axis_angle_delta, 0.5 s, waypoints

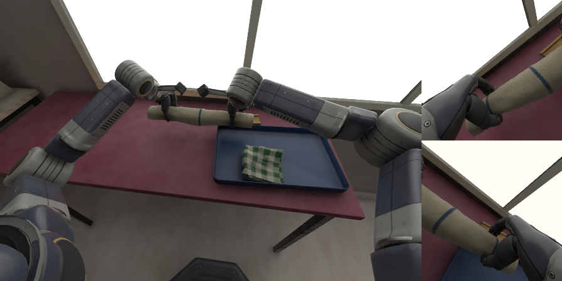R 602 -10 872, 7 0 -100, 100 -2 7, 43, tips 16 12 124, 24 70 126, 7 70 126, -10 43 56, -22 42 51. L 607 222 872, 7 0 -100, -100 2 -7, 43, tips 15 -12 125, 24 -70 126, 7 -71 125, -10 -43 56, -22 -42 51. Base. Camera 113 11 1285, 66 8 -75, 12 -99 0

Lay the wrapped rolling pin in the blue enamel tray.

right position: -1.1 -12.1 0.0; rotation: -0.47 -0.07 0.88 1.0; gripper: 2.8; thumb: 0.1 2.1 -0.3; index: -0.1 -1.0 -0.2; middle: -0.1 -1.0 -0.3; ring: 0.0 0.0 0.0; little: 0.0 0.0 0.0
left position: -1.5 -12.1 0.1; rotation: 0.05 0.06 1.00 1.1; gripper: 2.8; thumb: 0.1 -2.1 -0.3; index: -0.1 1.0 -0.2; middle: 0.0 1.0 -0.3; ring: 0.0 0.0 0.0; little: 0.1 0.1 0.1
base: 0.0 0.0 0.0
